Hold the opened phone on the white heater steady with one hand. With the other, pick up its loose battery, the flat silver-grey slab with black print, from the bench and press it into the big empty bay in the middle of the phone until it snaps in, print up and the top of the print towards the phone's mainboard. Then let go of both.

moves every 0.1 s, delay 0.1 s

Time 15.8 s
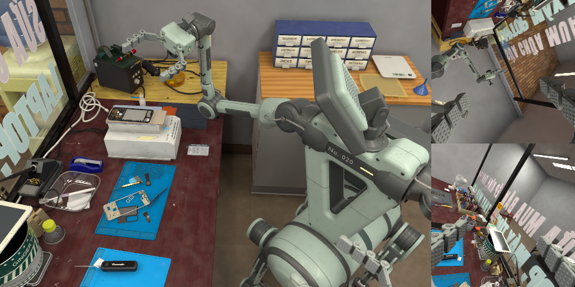C543 R454610441441507420422468555116e497690506 L540627320436507577424480439116e628690290

hold
R500497500 L500497500
R500490500e500490500 L500490500e500491500
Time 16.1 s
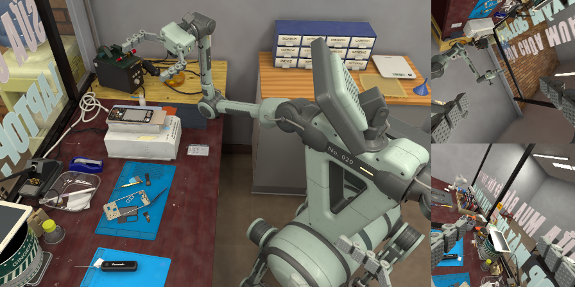C543 R454610441441507420422468555116e497690506 L540627320436507577424480439116e628690290

R500482500e500482500 L500482500e500482500
R501477500e500477501 L501477500e500477500
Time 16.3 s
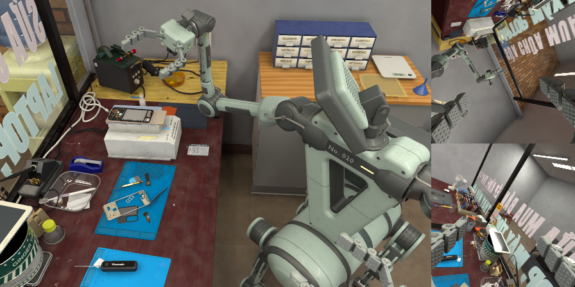C543 R454607441441507420422468555116e497688506 L540624320436507577424480439116e628688290

R500476500e500476501 L500476500e499477499
R500477500e499477501 L500477500e499477499
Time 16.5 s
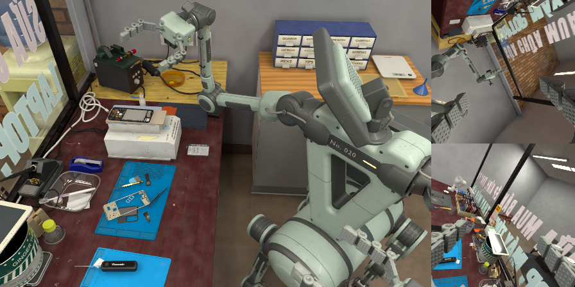C543 R455602441441507420422468555116e497682507 L540618320436507577424480439116e628683290

R500482500e500482499 L500482500e500482500
R500490500e501491497 L500490500e503488502
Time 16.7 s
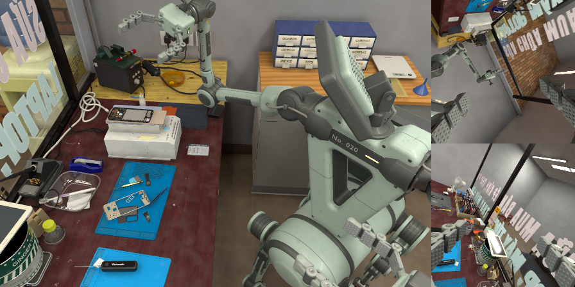C543 R455597441441507420422468555116e497677507 L540613320436507577424479439116e628678289

hold
hold
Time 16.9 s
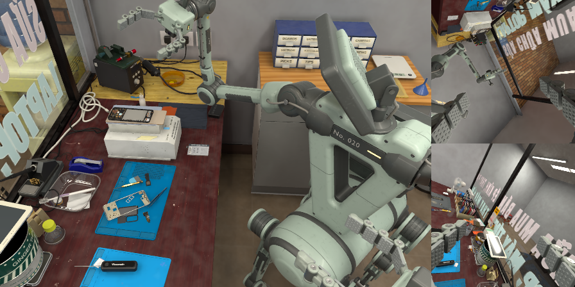C543 R455595441441507420422468555116e497674506 L540612320436507577424480439116e628675290

hold
R500499500
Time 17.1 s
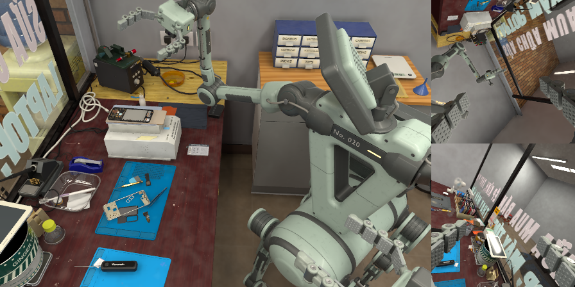C543 R454596441441507420422468555116e497675506 L540612320436507577424480439116e629675290

L500500500
R499502502500501499500 L498502503499500501500
R498505504500503498500 L495505508498500502500
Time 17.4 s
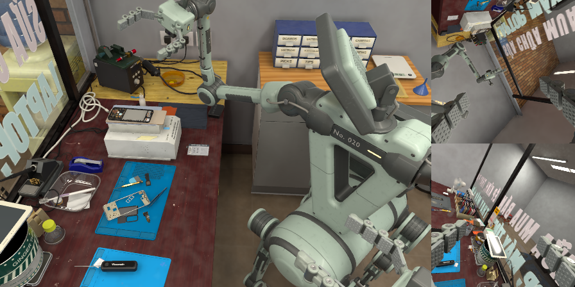C543 R455595441441507420422468555116e497675506 L540612320436507577424480439116e628675290

R495512508501505495500 L490511518496500505500
R492519513502508491495 L484518528494500508500
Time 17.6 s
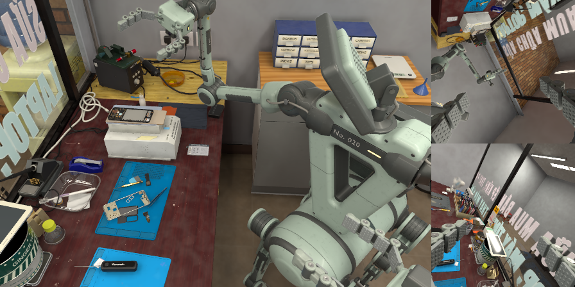C543 R454596442439508421423469556116e497675506 L539613322436507577424477439116e628676290

R491523516502510489500 L481523536493501510500
R491525518502511489493 L479525540492501511500
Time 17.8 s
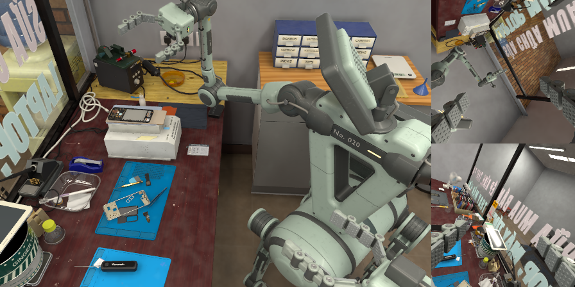C543 R452601445435513425425474560116e498676506 L536617328436507576426470440116e627680292

R490527519502512488500 L478526541491501511500
R489526519502512488500 L478527542491500511500
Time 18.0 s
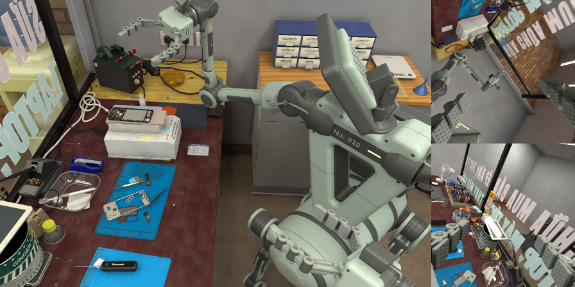C543 R451606449431519430428479566109e499678506 L531622337436506577428460443116e624685294

R490526519502511488500 L478527542491500512500
R490526519502511488496 L479526542491501512500
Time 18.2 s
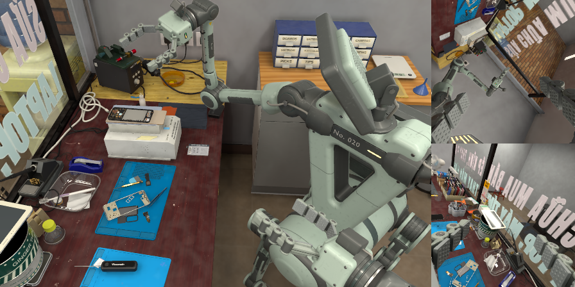C543 R448612453427527437433485572109e500679507 L526628346436506576432451446116e621690297

R490527519502512488500 L479526542492501511500
R490526519502512488497 L479527542492500510460
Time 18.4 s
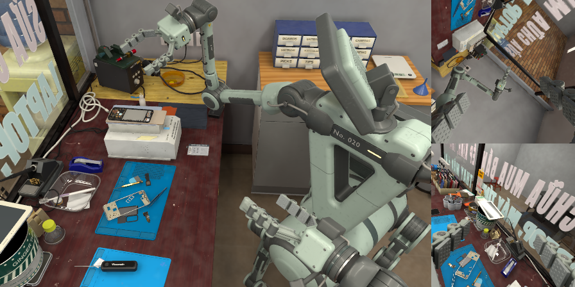C543 R447616456425532442436489576108e501680507 L523633353436505576436443449116e618694301

R490526519502512488500e509498510 L479527542491500511460
R490526519503512488500e512495515 L478527542491500511460
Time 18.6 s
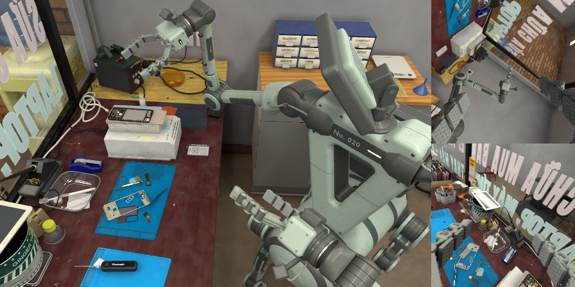C543 R444624462423542451444494583102e502681508 L517640365435504576442433454116e615698305

R491526519503512488500e512495515 L479527542492500510500
R491526519502512488496e512494514 L479527542492500510460
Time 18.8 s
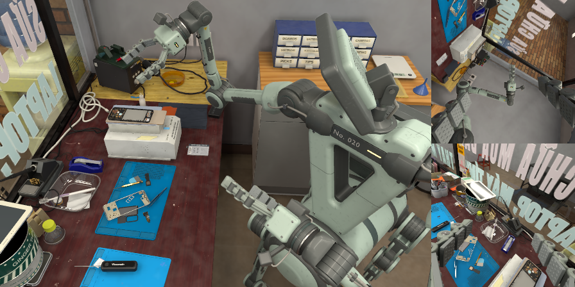C543 R442628465423548457450497586102e505680511 L513644372435503576447427458112e611702309

R491526519502511488500e512493514 L479527543491501510460
R491526519502511488497e511492513 L480527543491501510460
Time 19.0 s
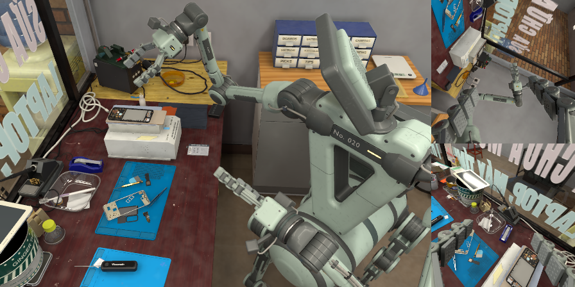C543 R440634469424555465458499591101e508679514 L509650381435503576453420462089e607706314

R491526519502512488500e507493509 L481527543492500510460
R491526519502512488500e508491510 L480528543492500509460
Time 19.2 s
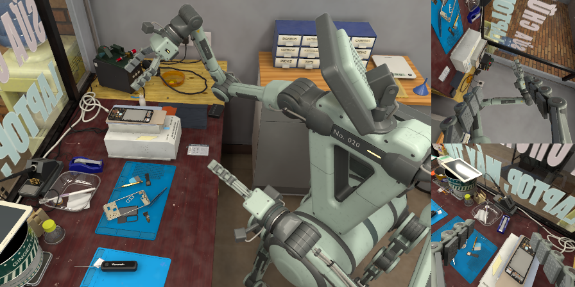C543 R438640473427563472465502594097e510678517 L504656391436502577459414468076e603709319

R491527519502512488500e507490510 L480528543492500509463
R491526519502512488496e504492507 L482528544492500509500
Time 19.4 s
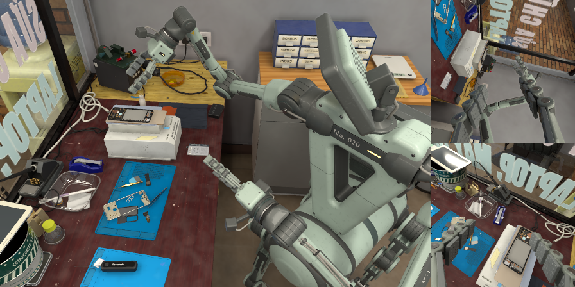C543 R436647479432571481477504597096e512676519 L499663403436502577468409475051e600712325

R491526518502511489500e501493504 L482528544492500509500
R491526519502511489497e503489506 L482527544493500509500
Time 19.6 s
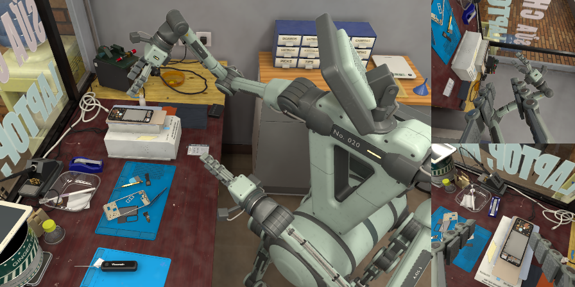C543 R433653483438578488486504599092e513674520 L495669413436501577475405480027e597714331

R491528519502512488500e503487507 L482528544493500509500
R490529519502512488500e500489504 L482528544492500509500
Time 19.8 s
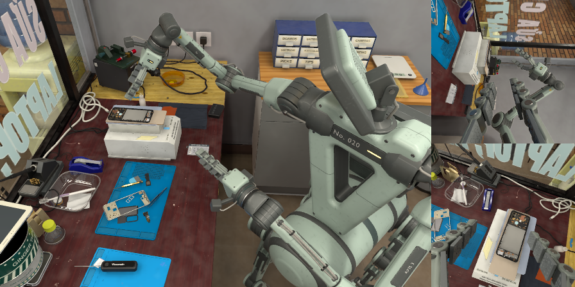C543 R431659487444583494495504600089e513672522 L491674423436500577482403485027e594716337

R489531517502510490500e499493502 L481528544492500508500
R489532514501508492500 L480527544493500507500
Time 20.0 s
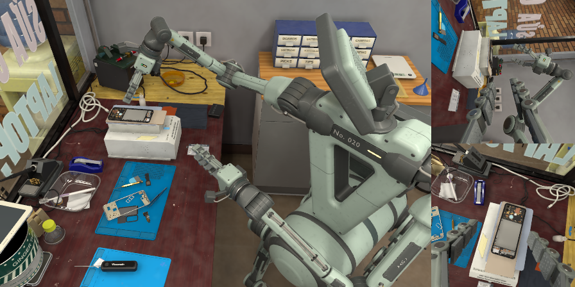C543 R430664490450587499502503600089e513669523 L489678430436500577488401489027e591717343

R491527509501505495500 L479523542495500506500
R493517504 L477520539496500504500
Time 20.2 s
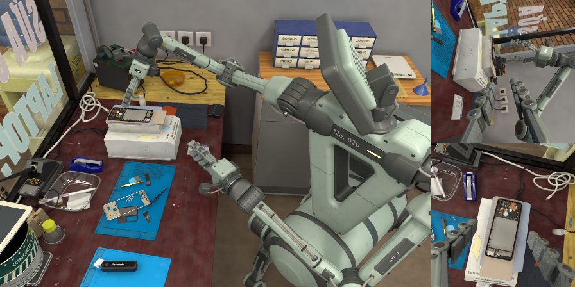C543 R427673494458591504511501599089e513668523 L483685442436500577495400496027e587717349

R496509501 L475516535497500502500
R499503500500500500500 L474513533
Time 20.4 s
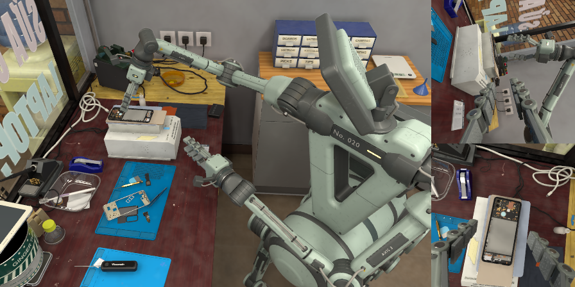C543 R425677495460591505513500599089e513668523 L479689451436499577499400498027e582715354

L477510526
L484508517
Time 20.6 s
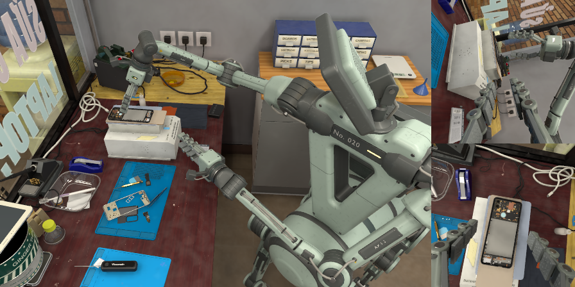C543 R425678496460591505513500599089e514669523 L475691457436499577501400499027e576712360

R500500500 L490505508
hold
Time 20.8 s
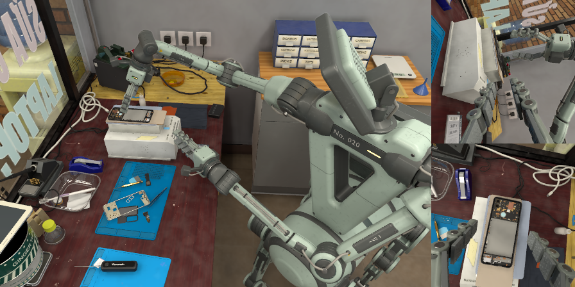C543 R425678496460591505513500599089e514668523 L470692463436499577501400499027e573710363

hold
hold
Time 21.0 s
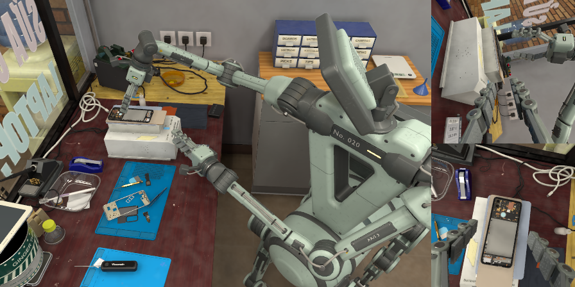C543 R425678496460591505513500599089e514669523 L469693464436500577500400500027e572709364

hold
hold
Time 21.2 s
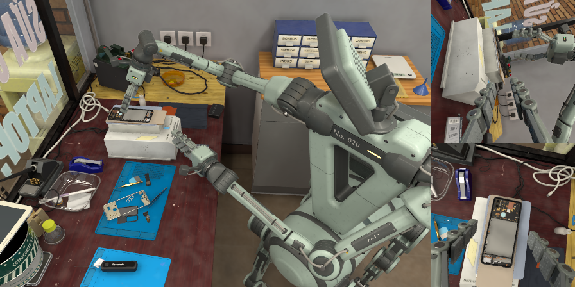C543 R425678496460591505513500599089e514669523 L469693464436500577500400500027e572709364

hold
hold
L500501500
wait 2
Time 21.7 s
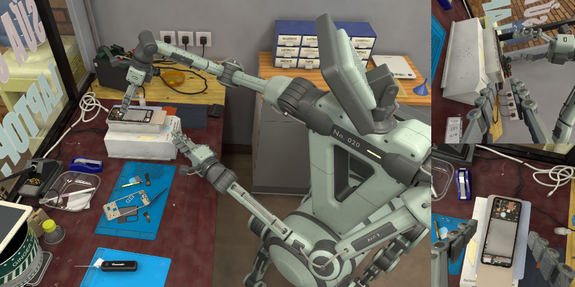C543 R425678496460591505513500599089e514669523 L469693464436500577500400500027e572709364

R500501500500500500493
R500505500
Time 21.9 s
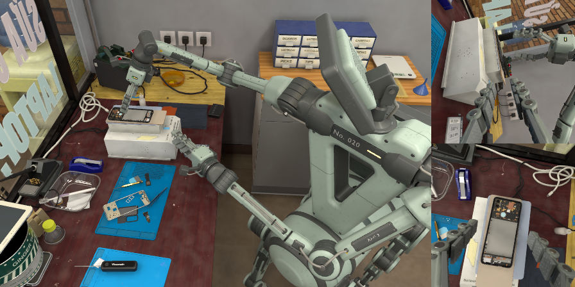C543 R425678496460591505513500599089e514669523 L469694464436500577500400500027e572709364

R499511501
R499519502
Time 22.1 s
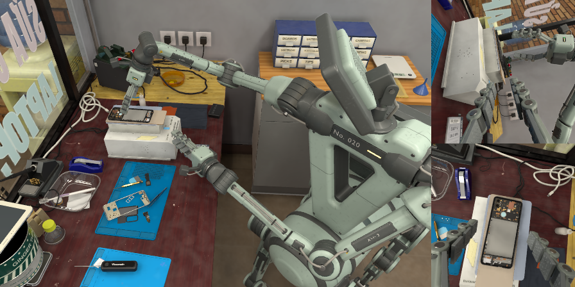C543 R425679496460591505513500599087e514669523 L469694464436500577500400500027e572709364

R499525503
R499522502500499500500
